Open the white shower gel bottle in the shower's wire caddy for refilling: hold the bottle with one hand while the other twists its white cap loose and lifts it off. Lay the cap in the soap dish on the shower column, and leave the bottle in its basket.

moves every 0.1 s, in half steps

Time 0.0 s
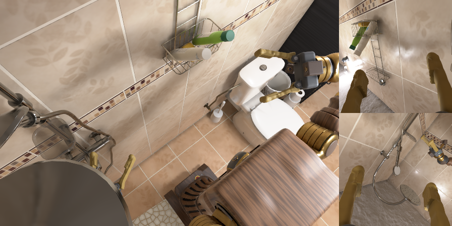C567 R560628325401507490512538408100e677657357 L466672285510508599402516509100e488698162

R503502497 L503500497500500500496
R500498500501500501500 L504494499504502502500
R494500508503502506500 L507492502510506505496
R483506523504504510500 L515486511521514511500
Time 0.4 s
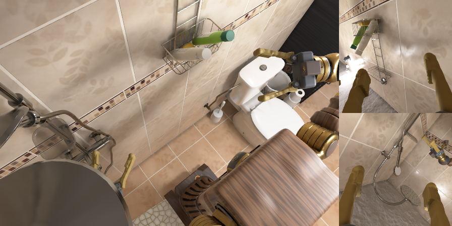C567 R559628327401505490511539409100e677658357 L466671286512505599402513512092e487699163

R474512540508506515500 L525482518532522517496
R466516552512506519500 L537478526544526522500
R463520560513506523500 L545474529553528525500
R465522559513506523497 L551476529557528527495
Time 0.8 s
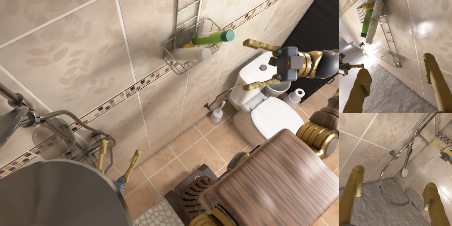C567 R553631337400493494502546411100e677662360 L473668292529481594404494529085e483703167

R469522555514506522500 L555478528557526527500
R472522550516506521500 L561482529555520525496
R477520546515504519500 L561484531551516527500
R481520542515504519500 L560486537548510526496e430346598
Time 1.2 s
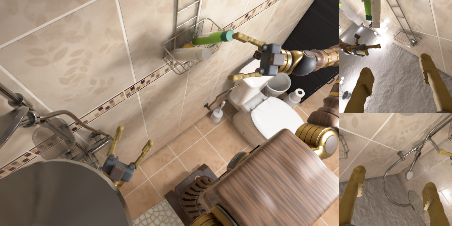C567 R547636347402482496494553416097e673668364 L483665300547459578412468535076e474699177

R485522540513502520500 L567486553545508529500
R488528538514502522497 L580486571542508532496
R491532532514502522500 L591486585534510534500
R494536529513502520500 L594486595525512537496
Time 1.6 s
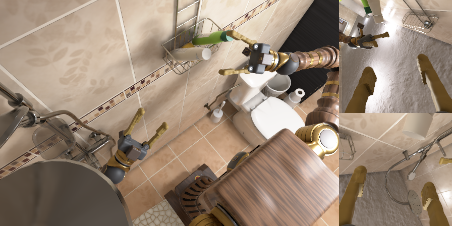C567 R544642354405470495485559421094e669680369 L497663313560452564423443530068e464674196

R496540522510502520500 L593484599511512539500
R499544517506504522500 L590482602498514540500
R499548514502504523500 L586480603485514540500
R499552517497506524497 L581478607475516541500
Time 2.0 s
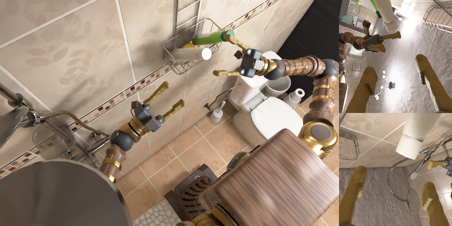C567 R543649357409459495477560424094e665698372 L510661330574467558440429535067e465657221

R496560520492510526500 L575478613464516541500
R492566524486514529500 L568476611457518539500
R487574528479518533500e405690446 L559476601456516535500
R481578533473522535500e400676429 L550478585459514529500
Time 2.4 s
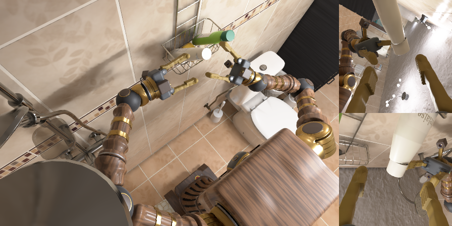C567 R541662362419442508459546421091e655726367 L524657353586502551465429561067e479639243

R479574530473522535500e401650420 L538480560466510522500
R477562526476522530500e405622419 L525486537477506516500
R484544518480518523500e418588431 L512490516488502508500
R490526509488512516500e436558450
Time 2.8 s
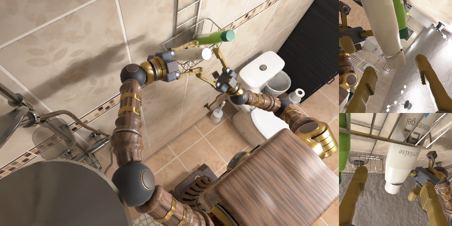C567 R537673367432431526443526422091e642748354 L528655360587517546475435572067e490633255

R496512501494506508500
L502498496500500500500
hold
hold
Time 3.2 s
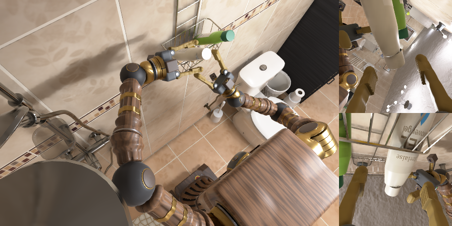C567 R537675368434430529441523422091e640752350 L528655360587517546475436572067e490633255

hold
hold
hold
R505492493
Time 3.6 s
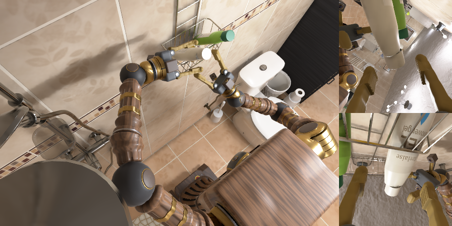C567 R537675368434430529441523422091e640752351 L528655360587517546475436572067e490633255

R505490493 L505498493
hold
hold
hold
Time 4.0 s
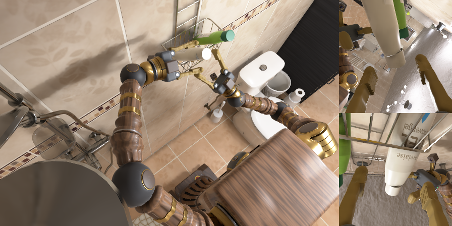C567 R537674368434430529441523422091e640751351 L528655360587517546475436572067e490633255

R492490497501500501500e470492511 L510500502
R482484501e461480525 L519504507503498500496
R467474505e447468537 L529506511
R458468511501500501497e441460542 L535508514501498501492
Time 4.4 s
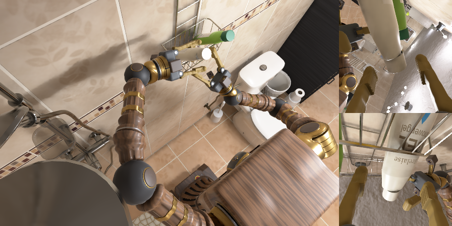C567 R532672369435430528441523423091e637748355 L531656362587517546475435571067e491633256

R458464514e441454542 L538506515
R464466514501500501500e450452540 L538506515500500500488
R474472510e459458532 L538504515
R481478506500500500462e466468522 L536504513501500499487
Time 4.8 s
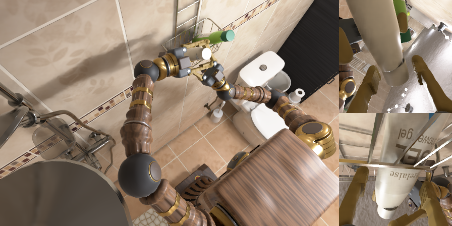C567 R525667372435429528441523423085e630740362 L537657365587518546475435572054e494633260

R490486501e474480513 L531502510
R497490497 L525502507
R503494494
hold
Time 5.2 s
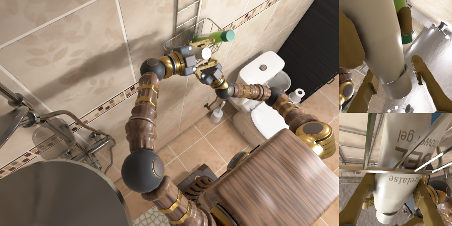C567 R524666373435429528441523422060e629738364 L541658367587517546475434571054e495633262

hold
L502498496500500500460
L503498494500500500460
L503498494500500500460
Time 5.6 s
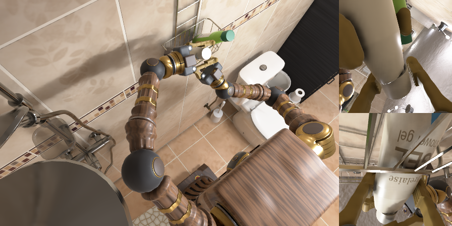C567 R524666373435429528441523422060e629738364 L541658367587517546475434571039e495633262

L503498494500498500461
hold
hold
hold
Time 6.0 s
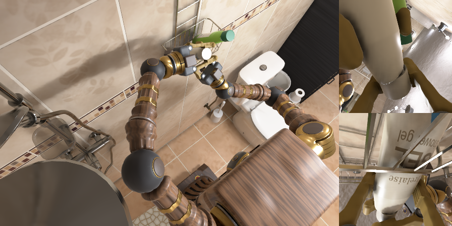C567 R524666373435429528442523422060e629738364 L541658367587517546475435571025e495633262

hold
L491496490
L482494486501498499500
L481492488506488492500
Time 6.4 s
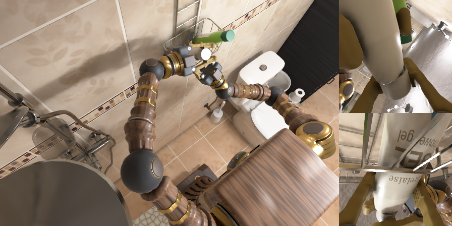C567 R524666372434430528441525423060e629738364 L540658366587516546474434571025e495634262

L482492492512476486500
L486490496517468480500e458532492
L487490498518464475500
L489490497520464474500
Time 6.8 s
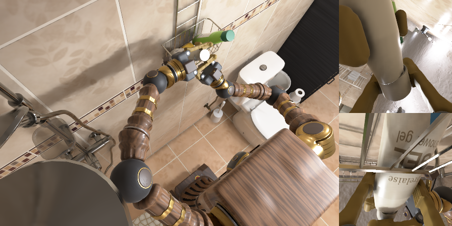C567 R523666372433430525442528423060e630737365 L539657367580502560457433560025e489635257

L487492495520464474500
L488492492520464474500
L489492491518464475500e439586510
L492492491518466475500e454580518
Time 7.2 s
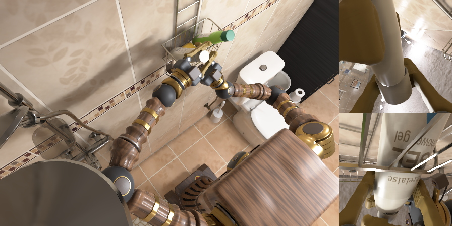C567 R523667371433430525442528424061e630737364 L539655368566484574437434542022e478647255

L496492493518466475500e473562527
L496490498517466474500e493538534
L494490503515466475500e508520539
L494494500511474482500e508518533
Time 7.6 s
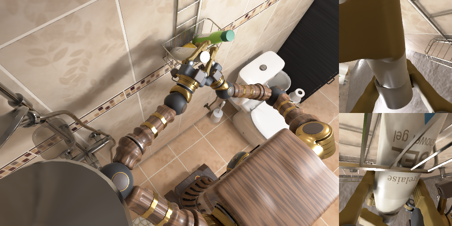C567 R524667372434430527441526424061e630737364 L538653370548469582423441523017e476651258

L496498496
hold
hold
hold
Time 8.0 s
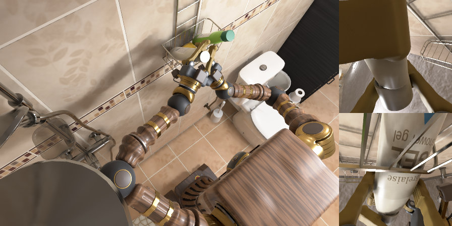C567 R524667372434430527442526423061e630738364 L538653371545466583421442519015e477650259

L499500487501498499540
L501500489501498499540
L499500490499498499540
L503498492500500500527
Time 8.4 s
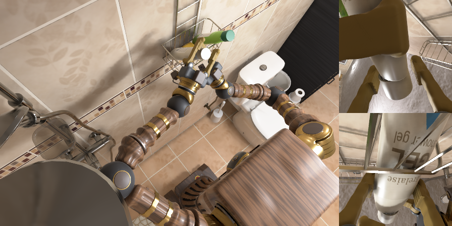C567 R524666373435430528441523422060e629738364 L537654370544466583420442518060e477650259

L506496495500500500500
hold
L507496493
L509492486
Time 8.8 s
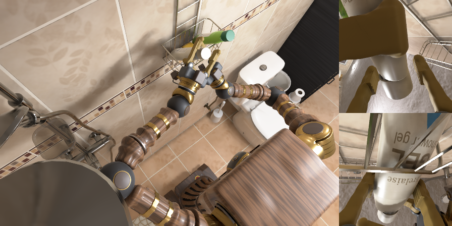C567 R524666373435429528441523422060e629738364 L537654370544467584420442518060e477650258

L510488478501500501500
L512480462505500512500
L515478448510500526500
L517478439520500552500
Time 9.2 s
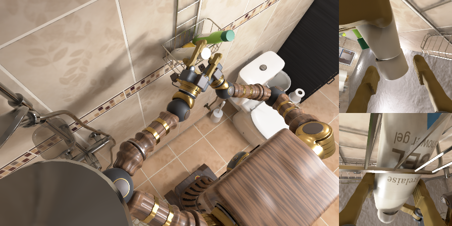C567 R524666373435429528441523422060e629738364 L538651364547468583427434516060e477647254

L517484436529500574500
L517488441538498592500
L515494448540496601500
L513498458543496607500
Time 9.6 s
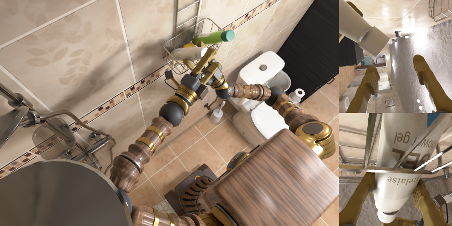C567 R524666373435429528441523422060e629738364 L540650354560481577475403496060e477641243

L510498467543496607500
L508498476541498605500
L505498482540500604500
L505500487539504605500
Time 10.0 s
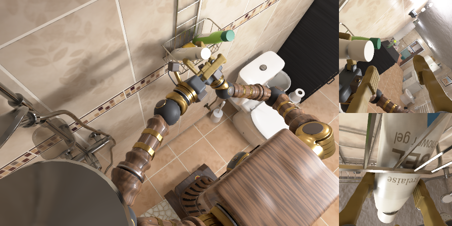C567 R524666373435429528441523422060e629738364 L540649351565503576539413470060e482634235

L506500492539508608500
L506502495536512608500
L504502499534516606500
L503502500532520606500e593450537
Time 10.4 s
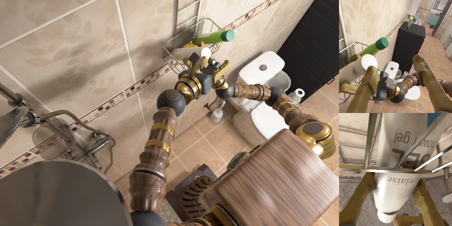C567 R524666373435429528441523422060e629738364 L540650350560529574579464450060e498621231

L500502503530524605500
L500502506527528605500
L501502507523530603500
L500502508520534603500
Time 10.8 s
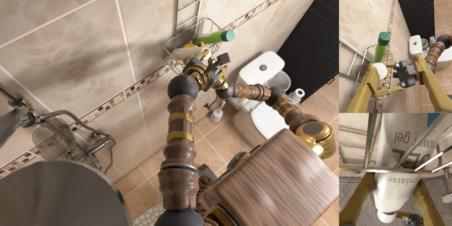C567 R524666373435429528441523422060e629738364 L539650352546552572572526435060e514614232

L498502510516536601500
L498502510512540603500
L498502510508542601500
L500494508505544601500
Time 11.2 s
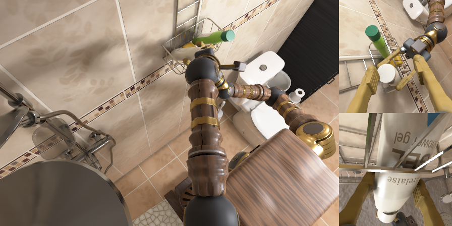C567 R524666373435429528441523422060e629738364 L538653355528570566531559425060e527611238

L501484507505546601500e538510566
L504476504502548601500e536514564
L503474503496548600500e534516564
L503480503489546599500e524518568
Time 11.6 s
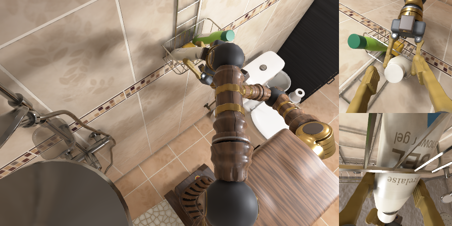C567 R524666373435429528441523422060e629738364 L537654358497581559463554424060e536612244

L500482503487546596500e508522571
L498490504483542591500e489526577
L494502505479538584500e477530585
L494506508480528567500e475530582
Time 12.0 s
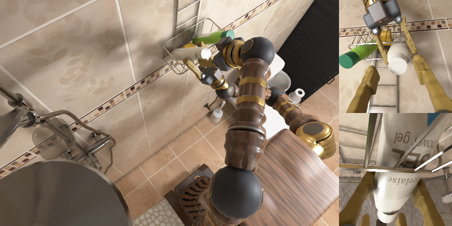C567 R524666373435429528441523422060e629738364 L536652359467577555424513436060e539614250

L497502506485518546500e477528570
L500500500492510524500
hold
hold
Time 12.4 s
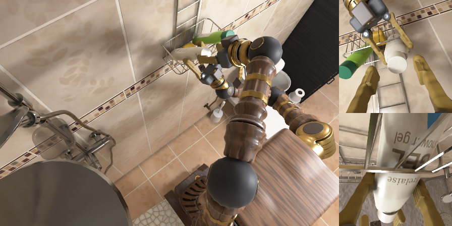C567 R524666373435429528441523422060e629738364 L536652360459574553419498441060e539615254

L502500496500500500500
hold
L502500496
L496504498
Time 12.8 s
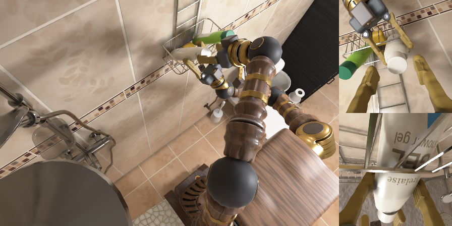C567 R524666373435429528441523422060e629738364 L536653360459574553419498441060e539615254

L490510504500502497495e458522546
L484518509500502494500
L481524515500504494495
L485524513
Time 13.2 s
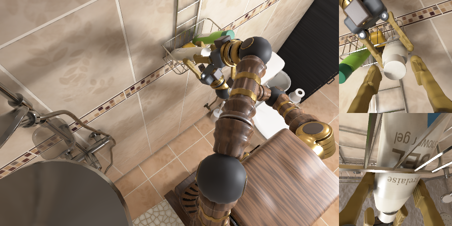C567 R524666373435429528441523422060e629738364 L532656363462575554419500442052e534616256

L492518510500502500460
L498510504500500500460
L501502499500500500460
L499502496500498500490
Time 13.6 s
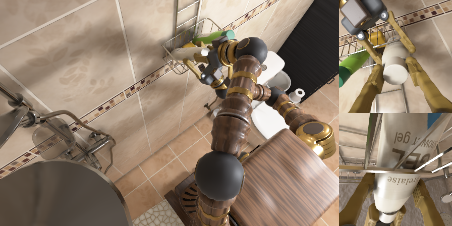C567 R524666373435429528441523423060e629738364 L532658364462575554418500443036e533617258

L499500496501496499490
L500500497511482488490
L500500497520462474500e484520539
L500500497533434454500
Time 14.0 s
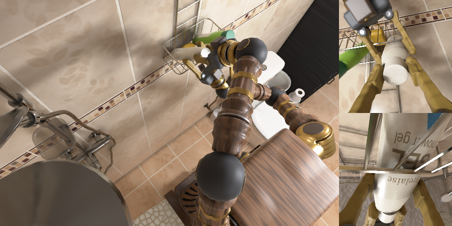C567 R524666373434430527442524422060e630737364 L532658364462575554427512432037e534617257

L499500496543414437500e480522540
L500500494549402429500e483520537
L502498496552398426500e478520539
L500498494552396426500e483518537
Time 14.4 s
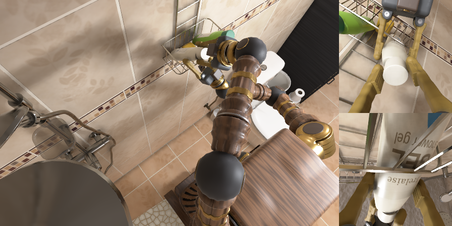C567 R524666372434430527442525422060e630737364 L532658364462575554488554417037e534617257

L503498494552396426500e487518536
L503498494553396425500e484520536
L503498494553398428500e487520536
L503498494553398428500e484520536
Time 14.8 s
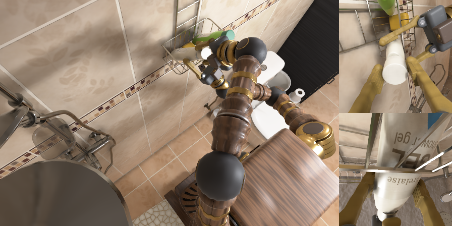C567 R524666373434429527442524422060e630738364 L531658364461575554560565453037e534617257

L503498494552398426500e484518536
L503498494553398425500e483520537
L503496494553398425500e480520537
L503496494553396425500e481520539
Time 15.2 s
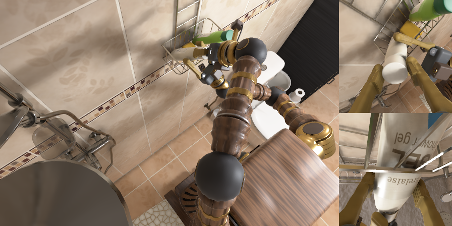C567 R524666373435429527442524422060e630738364 L532658364462575554592532521037e534617257

L502496496552398426500e485518538
L502496496552396426500e488518538
L502496496553398428500e487518536
L502498496555396426500e483520537
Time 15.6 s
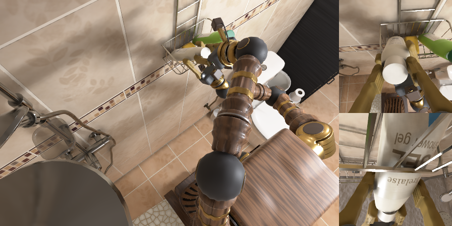C567 R524666372435429527442524422060e630737364 L532658364462575554563478575037e534617257

L502498493553398428500e481520536
L502498493553398425500e484518536
L502498493552398426500e483518537
L502498493552396426500
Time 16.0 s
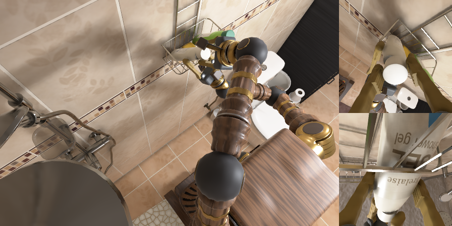C567 R524666372435429527442525422060e630737364 L532657364462575554492439579037e534617257

L505498493549402429500e501514531
L508494490535432449500e501514528
L509488486e493514528
L514478479e489512524
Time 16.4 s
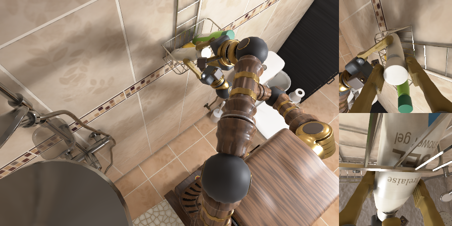C567 R524666372435429527442524422060e630738364 L532657364462575554450434556036e536616256

L518470473e489510521
L521464470e491508519
L521464473e491508519
L518472478e489510524
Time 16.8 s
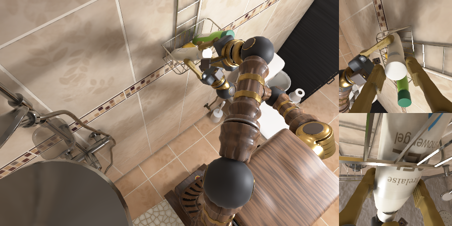C567 R525665372435429526442524422060e629737364 L533654361462575553449434555037e537615254

Le487512528
L512482486503500500490
L512482486503500500490
L512482486501500499490
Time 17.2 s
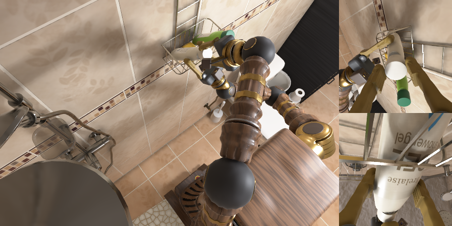C567 R525664371436428526442524422060e629737364 L534654361461575554448434555035e537615254

hold
L511482485500502500500
hold
hold
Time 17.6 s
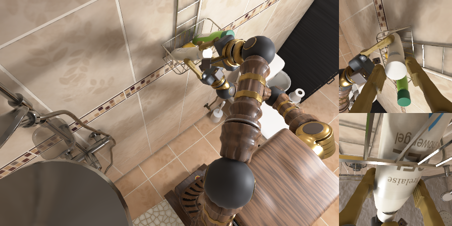C567 R525664371436428527441524423060e629737364 L534653361461575553448435555035e537615254

hold
L509490492
L504496496
L503502500
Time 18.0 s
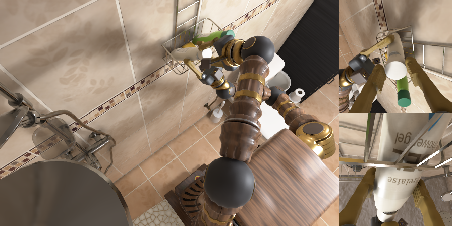C567 R525665372435429527441524423060e629738364 L533654361461575553448435555035e537615254

L501502501503502500525
L501502499
hold
hold
